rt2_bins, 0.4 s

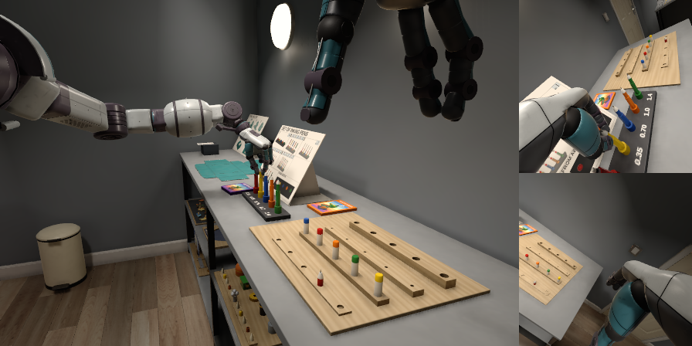R 546 -408 406, 0 0 -100, 100 0 0, 119, tips 21 -14 152, 30 130 154, 6 130 155. L 785 500 126, 8 -4 -100, -66 75 -9, 0, tips 22 -44 152, 25 -71 154, 9 -55 88. Base. Camera 323 -657 415, 36 90 -23, 93 -37 -2

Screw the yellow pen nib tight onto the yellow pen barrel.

0 128 128 128 128 128 128 0 128 128 128 128 128 128 128 128 128 128 128 127 128 128 128 254 126 126 128 130 129 127 128 128 128 128 128 128
